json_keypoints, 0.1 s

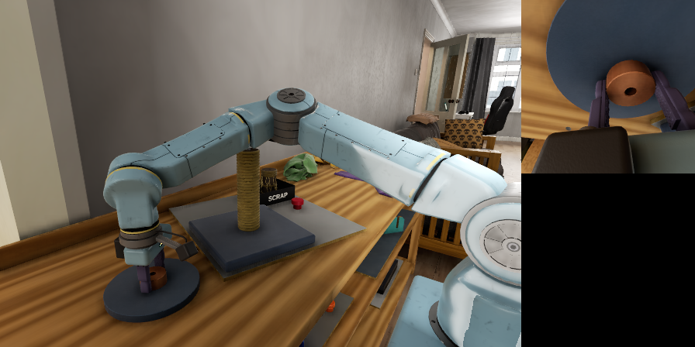R 565 254 29, 0 0 -100, 51 -86 0, 46. Camera 127 489 361, 58 -77 -26, -80 -60 0
{"arm": {"points": [565.2, 254.4, 148.7, 548.1, 282.5, 28.7, 582.0, 226.0, 28.7]}}

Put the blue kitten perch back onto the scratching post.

{"arm": {"points": [565.2, 254.4, 160.2, 550.6, 278.3, 40.2, 579.5, 230.3, 40.2]}}
